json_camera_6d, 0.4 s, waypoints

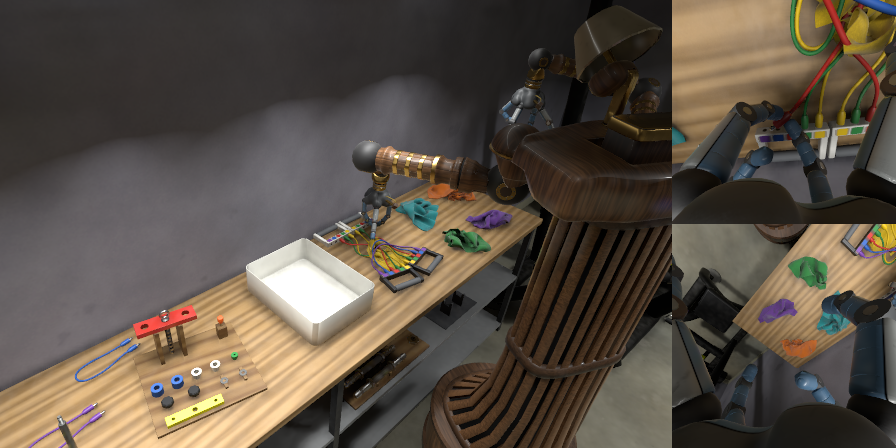R 749 -378 1846, -5 84 54, -69 -42 58, 163, tips 0 -148 155, 80 0 179, 0 35 132, -80 0 179. L 178 -6 2071, -6 84 54, -14 53 -84, 163, tips 0 148 155, 15 0 178, 0 -34 132, -15 0 178. Base. Camera 1170, 5 -84 -54
{"right": {"position": [0.749, -0.378, 1.846], "rotation": [-0.719, 0.347, -0.602, -0.693, -0.424, 0.583], "gripper": 0.163, "thumb": [0.000, -0.148, 0.155], "index": [0.080, 0.000, 0.179], "middle": [0.000, 0.035, 0.132], "ring": [-0.080, 0.000, 0.179]}, "left": {"position": [0.178, -0.006, 2.071], "rotation": [0.988, 0.127, -0.089, -0.143, 0.531, -0.835], "gripper": 0.163, "thumb": [0.000, 0.148, 0.155], "index": [0.015, 0.000, 0.178], "middle": [0.000, -0.034, 0.132], "ring": [-0.015, 0.000, 0.178]}, "base": [0.000, 0.000, 0.000]}

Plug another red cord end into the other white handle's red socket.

{"right": {"position": [0.749, -0.378, 1.846], "rotation": [-0.712, 0.350, -0.609, -0.700, -0.418, 0.578], "gripper": 0.163, "thumb": [0.000, -0.148, 0.155], "index": [0.080, 0.000, 0.179], "middle": [0.000, 0.035, 0.132], "ring": [-0.080, 0.000, 0.178]}, "left": {"position": [0.169, -0.008, 2.073], "rotation": [0.995, 0.091, -0.034, -0.079, 0.542, -0.836], "gripper": 0.163, "thumb": [0.000, 0.148, 0.155], "index": [0.009, 0.000, 0.175], "middle": [0.000, -0.034, 0.133], "ring": [-0.009, 0.000, 0.175]}, "base": [0.000, 0.000, -0.001]}
